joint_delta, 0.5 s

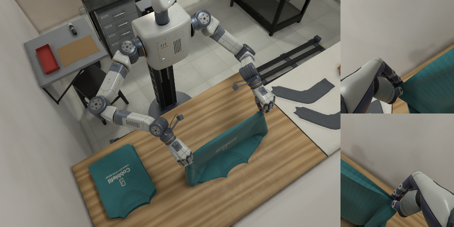R joints 77 52 -76 96 -130 44 -133, 696 -216 242, 33 18 -93, 92 16 36, 1, tips 15 31 124, 21 47 125, 5 47 126, -12 47 122, -28 49 110. L joints 45 35 -31 107 18 -77 39, 668 235 242, 40 3 -92, -92 -6 -40, 0, tips 16 -31 123, 21 -46 124, 5 -44 124, -12 -46 122, -28 -49 110. Torso joints 702. Base. Camera 1010 -385 1322, -47 17 -87, 47 88 -9

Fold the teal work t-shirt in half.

R404585497603440422550499t504539481i496478489m501488494r500500500l500501500 L356543507615433523564500t505463481i497521489m501509495r500500500l500500500 B500500500
